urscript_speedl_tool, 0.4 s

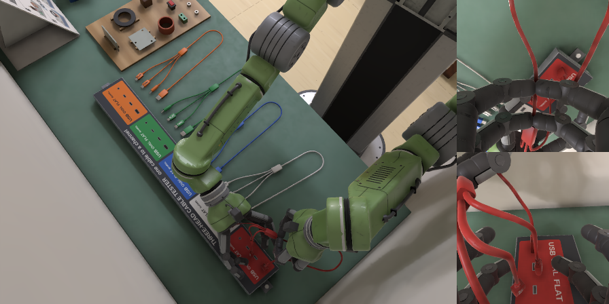R 119 910 113, 58 41 -70, -78 2 -63, 87, tips 18 -46 147, 18 57 147, -18 28 146, -18 -28 147. L 175 848 131, -17 98 4, -28 -1 -96, 0, tips 19 8 131, 18 -4 131, -18 -6 132, -18 7 132. Base. Camera 980, 6 93 36, 100 -6 0

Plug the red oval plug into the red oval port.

speedl(in_tool([0.002, 0.000, -0.006, 0.01, 0.05, -0.01]), a=5) # right
rq_move(79) # right
set_thumb([0.000, 0.000, 0.000]) # right
set_index([0.000, 0.000, 0.000]) # right
set_middle([0.000, 0.000, 0.000]) # right
set_ring([0.000, 0.000, 0.000]) # right
speedl(in_tool([0.007, 0.004, -0.005, 0.00, 0.00, 0.00]), a=5) # left
rq_move(255) # left
set_thumb([0.000, 0.000, 0.000]) # left
set_index([0.000, 0.000, 0.000]) # left
set_middle([0.000, 0.000, 0.000]) # left
set_ring([0.000, 0.000, 0.000]) # left
set_base([0.000, 0.000, 0.000])
